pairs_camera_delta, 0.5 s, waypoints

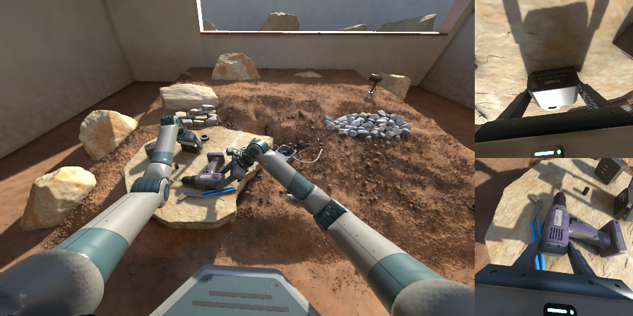R -82 107 749, -62 53 58, 4 -72 70, 67. L -272 -75 966, 13 33 94, -96 -18 20, 106. Camera 817, 0 -74 -67

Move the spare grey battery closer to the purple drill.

R: position x=+0 y=+0 z=-1 rotation rx=+0.6 ry=-0.4 rz=-0.3 grip=-10 | L: position x=-46 y=+5 z=-86 rotation rx=+0.5 ry=+14.2 rz=+12.2 grip=-10
